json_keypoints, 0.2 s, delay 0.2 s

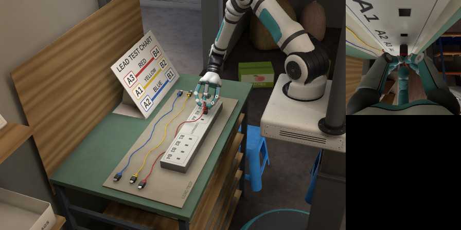R 482 -118 99, 0 72 -69, -59 56 58, 20, tips 0 -9 144, 12 0 144, 14 20 146, 13 -17 93, -23 -7 147. Base. Camera -49 1282 1122, 36 -73 -58, -91 -40 -8
{"arm": {"points": [482.5, -204.0, 182.1, 494.3, -128.9, 87.1, 470.6, -106.3, 110.5], "thumb": [0.0, -8.9, 144.0], "index": [12.0, 0.1, 144.4], "middle": [14.5, 19.6, 146.4], "ring": [12.6, -16.8, 93.1], "little": [-23.1, -7.4, 146.6]}, "base": [0.0, 0.0, 0.000]}

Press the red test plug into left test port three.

{"arm": {"points": [481.1, -202.0, 171.3, 496.5, -130.6, 72.5, 465.1, -100.7, 103.5], "thumb": [0.0, -28.5, 152.7], "index": [15.9, -15.8, 149.0], "middle": [14.7, 19.6, 146.3], "ring": [12.4, -17.1, 93.7], "little": [-23.4, -7.7, 147.4]}, "base": [0.0, 0.1, 0.000]}
